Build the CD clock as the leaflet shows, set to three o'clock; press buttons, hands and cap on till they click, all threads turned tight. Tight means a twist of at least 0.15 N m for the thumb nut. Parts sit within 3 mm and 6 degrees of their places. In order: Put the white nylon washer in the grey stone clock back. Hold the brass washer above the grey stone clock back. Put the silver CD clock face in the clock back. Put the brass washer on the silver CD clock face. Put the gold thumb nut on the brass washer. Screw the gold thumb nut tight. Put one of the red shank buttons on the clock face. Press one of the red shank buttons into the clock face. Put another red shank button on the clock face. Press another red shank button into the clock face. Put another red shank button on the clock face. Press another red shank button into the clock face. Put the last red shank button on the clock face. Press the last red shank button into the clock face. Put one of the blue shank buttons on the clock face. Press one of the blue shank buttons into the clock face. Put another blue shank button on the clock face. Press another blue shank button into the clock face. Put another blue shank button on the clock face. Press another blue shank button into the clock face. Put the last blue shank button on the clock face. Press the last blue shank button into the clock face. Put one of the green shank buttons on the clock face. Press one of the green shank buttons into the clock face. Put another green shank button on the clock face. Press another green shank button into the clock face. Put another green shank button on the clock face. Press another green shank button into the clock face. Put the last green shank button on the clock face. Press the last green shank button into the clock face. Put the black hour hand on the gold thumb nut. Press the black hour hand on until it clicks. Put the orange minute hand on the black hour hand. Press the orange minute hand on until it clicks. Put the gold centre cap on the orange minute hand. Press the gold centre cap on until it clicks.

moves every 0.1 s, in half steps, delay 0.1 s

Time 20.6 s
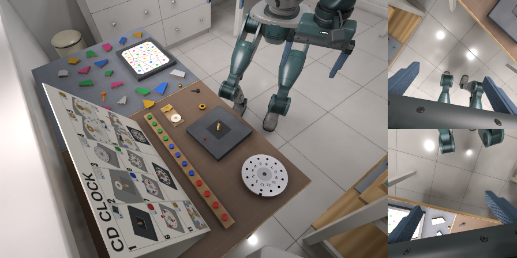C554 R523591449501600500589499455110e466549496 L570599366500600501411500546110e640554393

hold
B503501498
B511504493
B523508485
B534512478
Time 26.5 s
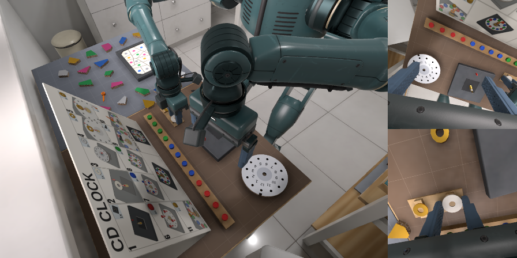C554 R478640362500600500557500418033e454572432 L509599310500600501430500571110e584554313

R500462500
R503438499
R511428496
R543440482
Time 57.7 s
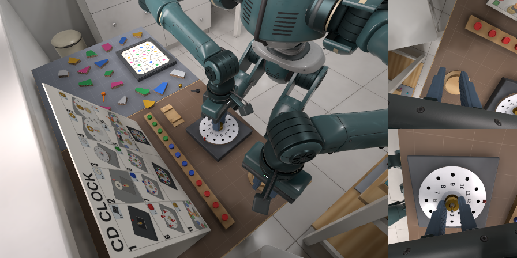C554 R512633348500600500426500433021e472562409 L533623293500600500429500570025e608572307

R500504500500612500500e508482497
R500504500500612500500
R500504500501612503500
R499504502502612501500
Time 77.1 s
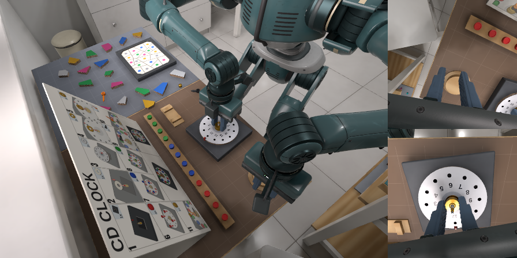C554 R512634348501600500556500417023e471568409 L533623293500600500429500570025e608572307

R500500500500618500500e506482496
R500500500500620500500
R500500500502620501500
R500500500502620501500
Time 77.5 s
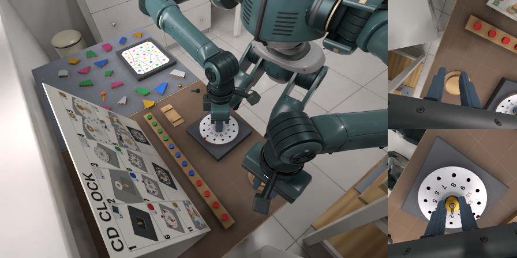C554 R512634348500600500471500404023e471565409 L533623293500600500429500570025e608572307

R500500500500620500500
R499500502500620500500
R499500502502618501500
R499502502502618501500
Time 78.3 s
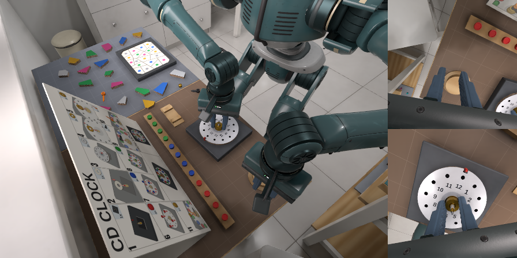C554 R512634348501600500412501547023e473559409 L533623293500600500429500570025e608572307

R499502502502620501500
R499502502501620503500
R499502502501620503500e514474498
R499502502502620501500
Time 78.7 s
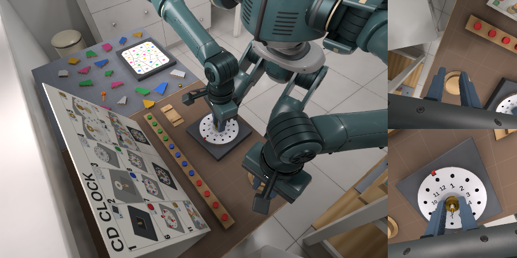C554 R512634348500600499481501598023e475555408 L533623293500600500429500570025e608572307

R499502502502620501500
R499502502502618501500
R499502502502612501500
R499502502502570501500
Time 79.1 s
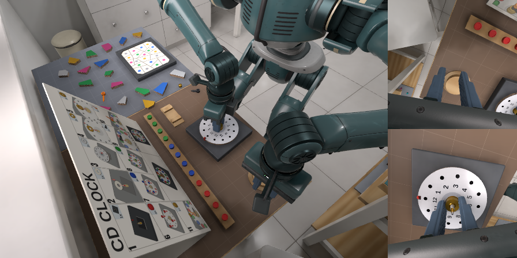C554 R512634348500600499562500578023e478550408 L533623293500600500429500570025e608572307

R499502502502526501500
hold
hold
R499502502502500501510
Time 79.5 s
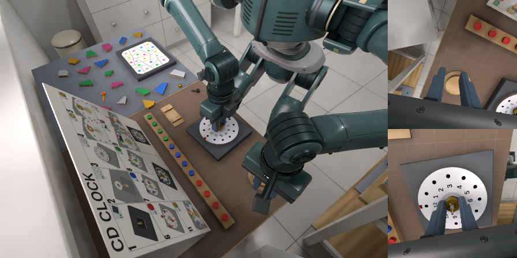C554 R512634348500600499571500570023e479549408 L533623293500600500429500570025e608572307

R499502502502500501509
hold
hold
R501498498500490500500
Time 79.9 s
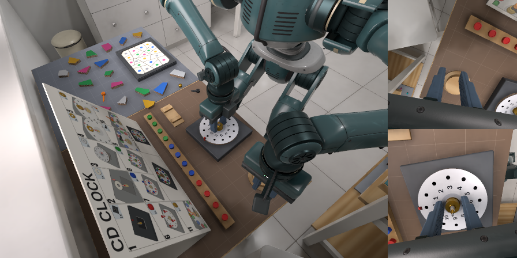C554 R512634348500600500571500570032e479549408 L533623293500600500429500570025e608572307

R501500498501452498500
R500500500499410497500
R500500500498390499500
R500498500500384500500
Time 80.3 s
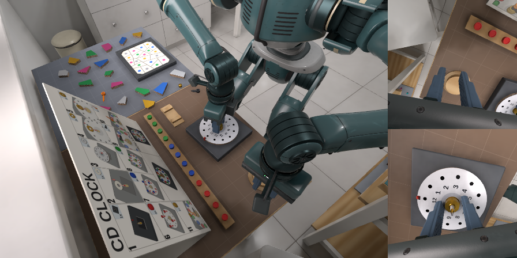C554 R512634348500600500524500597032e477553408 L533623293500600500429500570025e608572307

R501500498500384500500
R500500500500384500500
R500500500498384499500
R500500500498384499500
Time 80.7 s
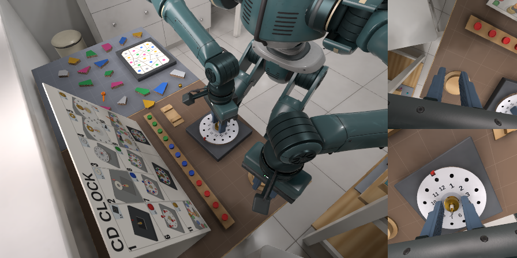C554 R512634348500600500442500581032e474558408 L533623293500600500429500570025e608572307

R500500500500384500500
R500500500500386500500
R498500499500386500500e498508499
R500500500501384498500
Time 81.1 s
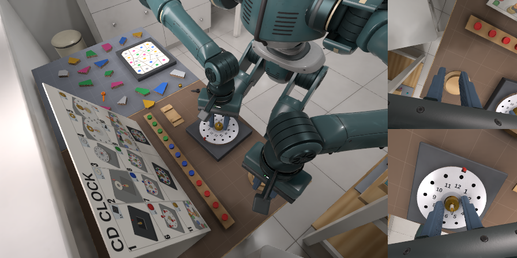C554 R512634348500600500400500509032e473561409 L533623293500600500429500570025e608572307

R501500498500384500500
R500500500500384500500
R500500500500384500500
R500500500500386500500
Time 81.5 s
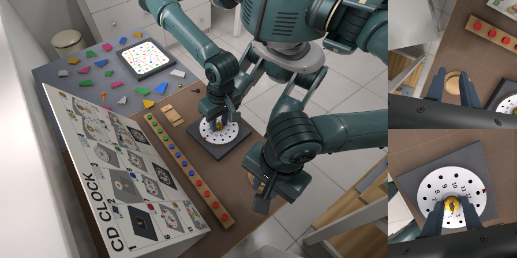C554 R512634348500600500428500431032e472564409 L533623293500600500429500570025e608572307

R500500500500384500500
R500500500501384498500
R500502500501386498500
R500500500500384500500
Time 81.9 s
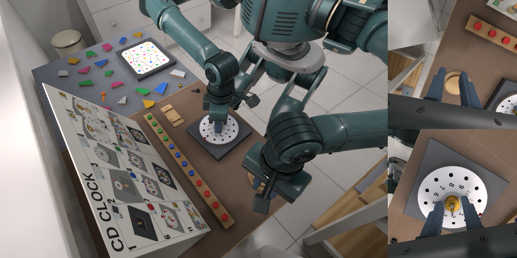C554 R512634348500600500505500400032e471567409 L533623293500600500429500570025e608572307

R500500500500384500500
R500500500500392500500
R500500500500434500500
R502500501500476500483
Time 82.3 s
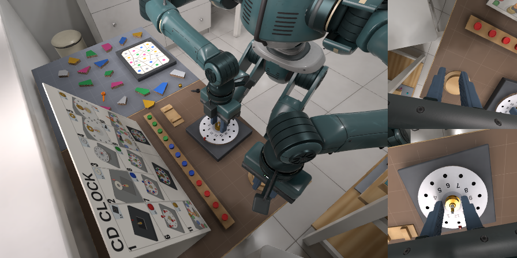C554 R512634348500600500569500428032e471569409 L533623293500600500429500570025e608572307

R500500500500496500500
hold
hold
R500500500500508500500
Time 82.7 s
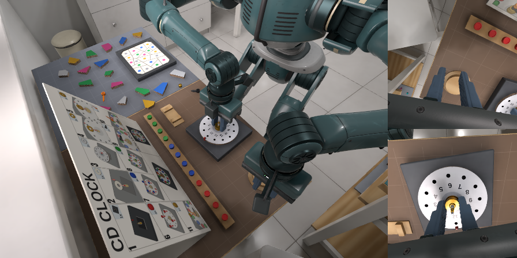C554 R512634348500600500571500429023e471569409 L533623293500600500429500570025e608572307

R500500500500548500500
R500500500500592500500e503488499
R500500500500614500500
R500500500500618500500
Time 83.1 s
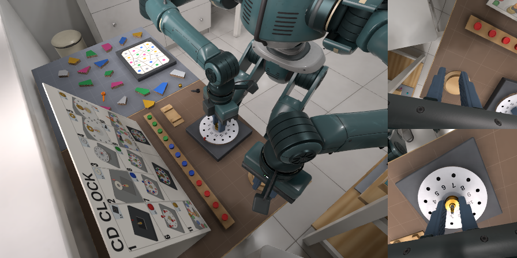C554 R512634348500600500522500402023e471567409 L533623293500600500429500570025e608572307

R500500500500618500500
R500500500500618500500e505484498
R500500500500618500500
R500500500500618500500
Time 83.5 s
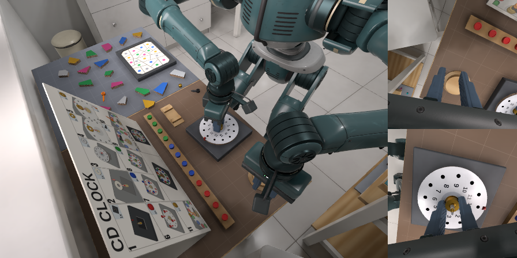C554 R512634348500600500439500420023e472564409 L533623293500600500429500570025e608572307

R500500500502618501500
R499500502502618501500
R499500502500618500500
R499500502500618500500e508480497
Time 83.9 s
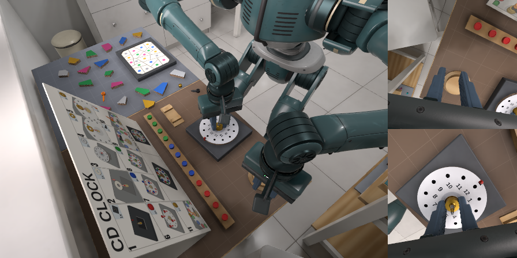C554 R512634348500600500400500495023e472562409 L533623293500600500429500570025e608572307

R499502502502618501500
R499502502502618501500
R499502502502618501500
R500500500499610502500
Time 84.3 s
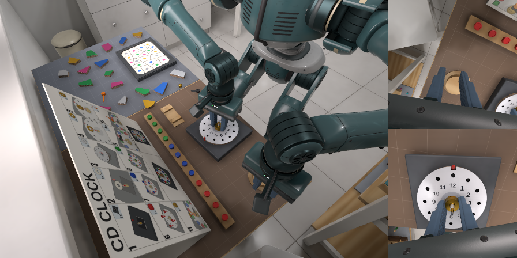C554 R513634348501600500432500574022e474558409 L533623293500600500429500570025e608572307

R498500499499570502490
R498500499502530501500
hold
hold
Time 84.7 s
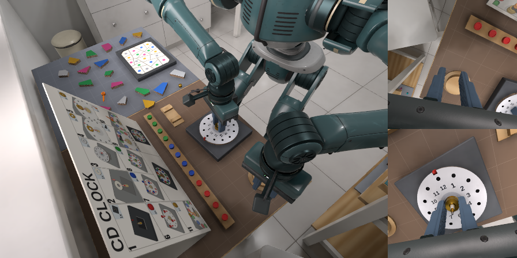C554 R512634348500600500457500591022e475557408 L533623293500600500429500570025e608572307

R497500501500502500500
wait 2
R498500499500502500510
hold
R500500500
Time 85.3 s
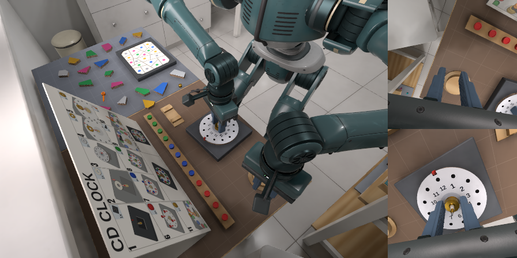C554 R512634348501600500458500591032e475557408 L533623293500600500429500570025e608572307

hold
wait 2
R500482500 L474498488500492500500
R500464500 L446494473500480500500
R500452500 L423498465500466500500
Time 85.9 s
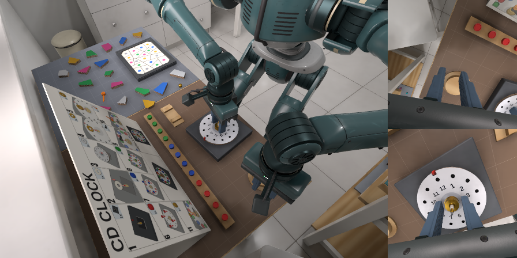C554 R512631348500600500458500591032e474555409 L530623292500600500426500567025e601572307

R496450505500500500493 L418506463500456500500
R472454518 L429530468500452500500
R444466536 L450554475498456499500
R422482552 L473562486497464501500
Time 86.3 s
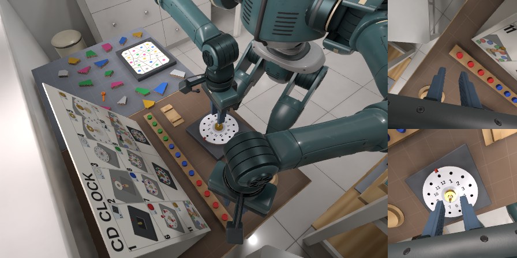C554 R508622350500600500458501591025e470550415 L514627285501600501409500541025e584574310

R407494561 L492556494497474501500
R402500567e445496583 L498532499499486502500
R399502568502500501500e452496586
R400500567
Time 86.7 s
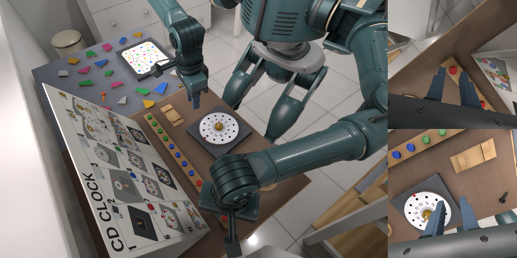C554 R489620364501600500458501591025e458549433 L512636284500600500403500526025e583578310

R400500567 L502500501500500500500
R402502566
R408502562
R418506555
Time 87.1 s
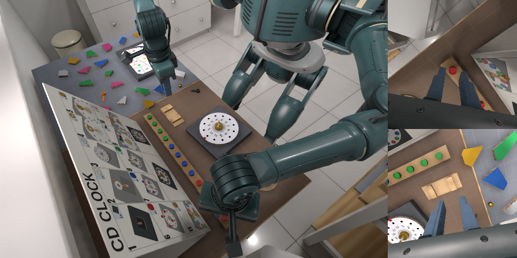C554 R467620378501600500458501591025e451552452 L512636284500600500403500526025e583578310

R434510545
R462508527
hold
R500500500
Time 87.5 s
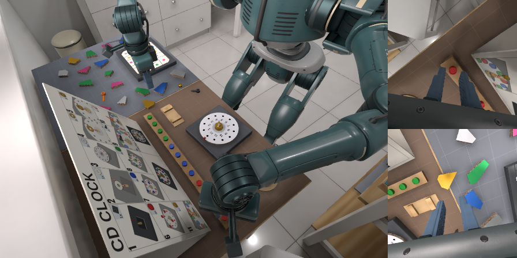C554 R456622386501600500458501591025e449554460 L512636284500600500403500526025e583578310

hold
L500502500
L498510499
L497520501
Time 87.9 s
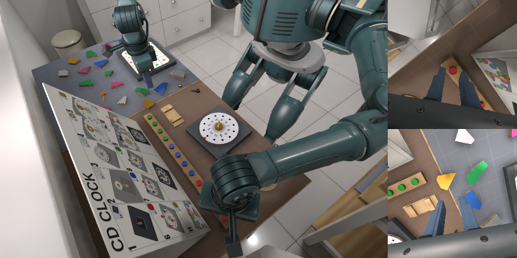C554 R456622386500600500458500591025e449554459 L512636284500600500403500526025e583578310

L499524502
L499520502
L499512502
hold
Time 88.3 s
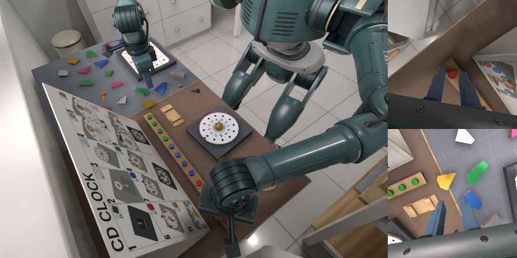C554 R456622386500600500458500591025e449554459 L512641284500600500403500526025e583580310

L500500500
L500500500500500500475
hold
hold
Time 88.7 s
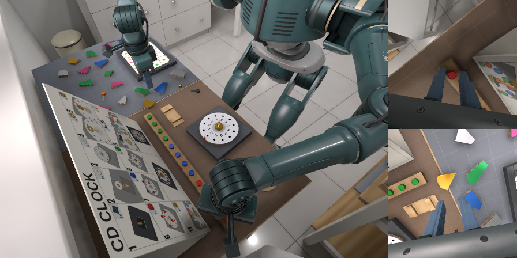C554 R456622386500600500458500591025e449554459 L512641284500600500403500526015e582580310

hold
hold
hold
L500482500
L499462502500502500500
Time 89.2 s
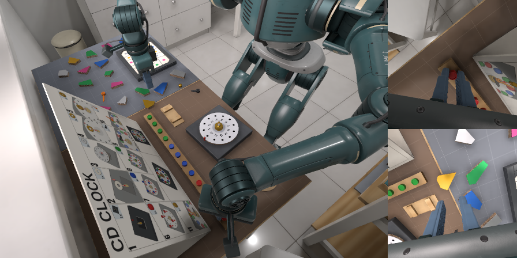C554 R456622386500600500458500591025e449554459 L512640284500600500403500526014e583580310

L496446518500508500500e508468497
L493442541500514500500
L489460574500520500500
R500502500 L485486601500526500500
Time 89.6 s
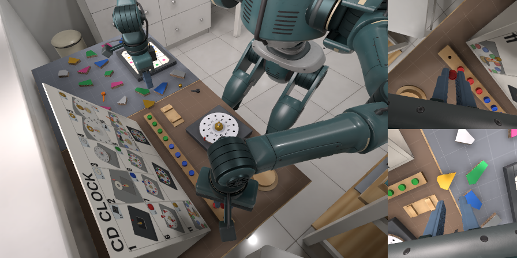C554 R456622386500600500458500591025e449553459 L510629293500600500406500535014e584574310

L483498615501530498500
L481502619501532498500
L482502617502530501500
L482502613502528501500
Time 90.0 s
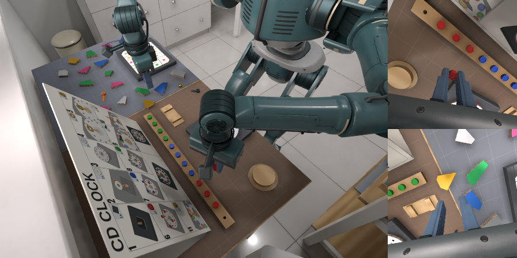C554 R456622386500600500458500591025e449553459 L507629318500600499417500555014e582574310

L485500601501526498500
L486502588501522498500
L489504572502518501500
L491506555502514501500
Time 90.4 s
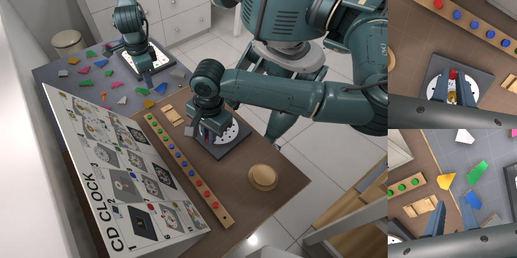C554 R456622386500600500458500591025e449553459 L504629337500600500427500569014e576574312

L495504531
hold
hold
hold
hold
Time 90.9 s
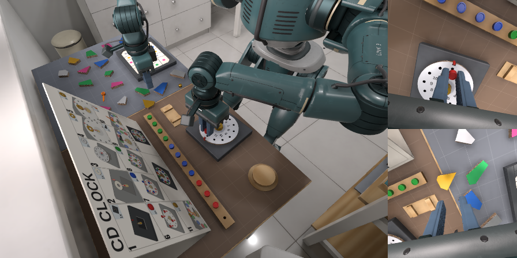C554 R456622386500600500458500591025e449553459 L504630341500600500429500571014e574575313

hold
L501500498
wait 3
L499508502
Re502500501 L501516503e500498500
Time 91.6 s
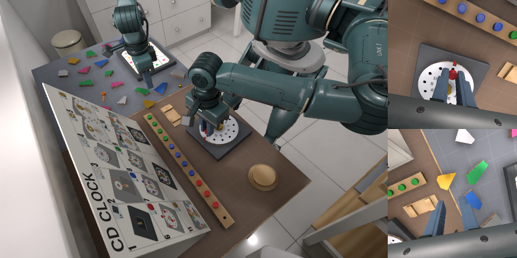C554 R456622386500600500458500591025e449553459 L504630341500600500429500571014e574575313

L501520503
L499516502
L500516500
L500516500
